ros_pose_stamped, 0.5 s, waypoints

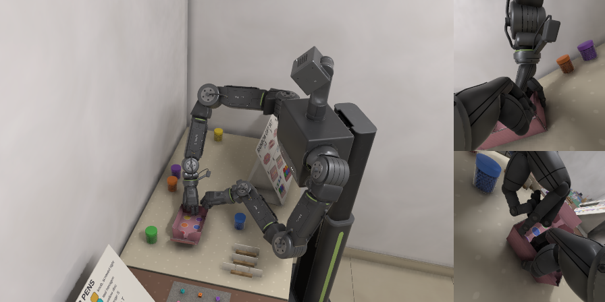R 441 -136 16, -1 -7 -100, 10 99 -7, 3, tips 13 32 103, 20 50 105, 5 45 105, -8 37 47, -18 35 43. L 394 -119 59, 34 -25 -91, -91 18 -38, 0, tips 18 -37 68, 14 -41 105, 5 -37 63, -9 -34 55, -18 -33 50. Base. Camera 697 1204 1335, -22 -78 -59, -97 23 6
right_pose: {position: {x: 0.4411, y: -0.1357, z: 0.0159}, orientation: {x: -0.053, y: -0.998, z: 0.033, w: 0.002}}
right_gripper: {position: 0.0033}
right_thumb: {thumb_x: 0.0128, thumb_y: 0.0317, thumb_z: 0.1034}
right_index: {index_x: 0.0200, index_y: 0.0498, index_z: 0.1048}
right_middle: {middle_x: 0.0054, middle_y: 0.0453, middle_z: 0.1050}
right_ring: {ring_x: -0.0083, ring_y: 0.0367, ring_z: 0.0471}
right_little: {little_x: -0.0183, little_y: 0.0352, little_z: 0.0430}
left_pose: {position: {x: 0.3943, y: -0.1193, z: 0.0589}, orientation: {x: -0.607, y: 0.765, z: -0.206, w: 0.056}}
left_gripper: {position: 0.0000}
left_thumb: {thumb_x: 0.0179, thumb_y: -0.0372, thumb_z: 0.0678}
left_index: {index_x: 0.0143, index_y: -0.0409, index_z: 0.1048}
left_middle: {middle_x: 0.0049, middle_y: -0.0369, middle_z: 0.0628}
left_ring: {ring_x: -0.0086, ring_y: -0.0339, ring_z: 0.0552}
left_little: {little_x: -0.0183, little_y: -0.0328, little_z: 0.0501}
base: {forward: 0.0000, left: 0.0000, turn_left: 0.000}

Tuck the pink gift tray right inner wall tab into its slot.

right_pose: {position: {x: 0.4420, y: -0.1362, z: 0.0152}, orientation: {x: -0.052, y: -0.998, z: 0.033, w: 0.003}}
right_gripper: {position: 0.0000}
right_thumb: {thumb_x: 0.0098, thumb_y: 0.0418, thumb_z: 0.0991}
right_index: {index_x: 0.0199, index_y: 0.0478, index_z: 0.1044}
right_middle: {middle_x: 0.0051, middle_y: 0.0406, middle_z: 0.1029}
right_ring: {ring_x: -0.0083, ring_y: 0.0367, ring_z: 0.0470}
right_little: {little_x: -0.0180, little_y: 0.0353, little_z: 0.0431}
left_pose: {position: {x: 0.3959, y: -0.1186, z: 0.0464}, orientation: {x: -0.609, y: 0.766, z: -0.200, w: 0.055}}
left_thumb: {thumb_x: 0.0178, thumb_y: -0.0372, thumb_z: 0.0678}
left_index: {index_x: 0.0140, index_y: -0.0405, index_z: 0.1045}
left_middle: {middle_x: 0.0049, middle_y: -0.0369, middle_z: 0.0627}
left_ring: {ring_x: -0.0086, ring_y: -0.0339, ring_z: 0.0551}
left_little: {little_x: -0.0182, little_y: -0.0329, little_z: 0.0500}
